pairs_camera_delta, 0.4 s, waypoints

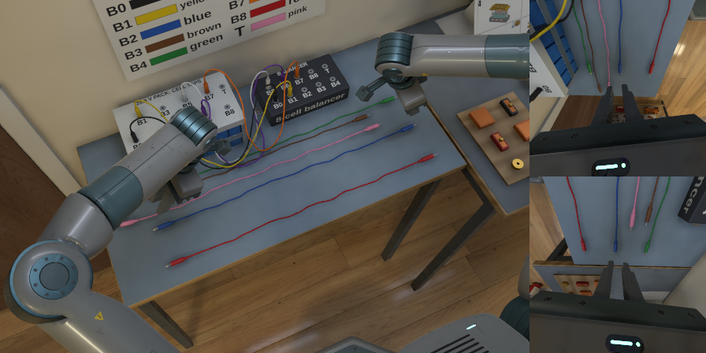R 341 -166 1180, 37 24 90, -32 -88 36, 19. L -222 56 1076, -37 52 77, 50 81 -30, 19. Base. Camera 1101, -3 -45 -89

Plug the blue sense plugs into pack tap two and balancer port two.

R: position x=+13 y=+27 z=+54 rotation rx=-1.6 ry=+5.3 rz=-7.4 | L: position x=-9 y=+38 z=+61 rotation rx=-7.8 ry=+0.4 rz=+7.1 | base forward=+0 left=+0 turn_left=+0.0
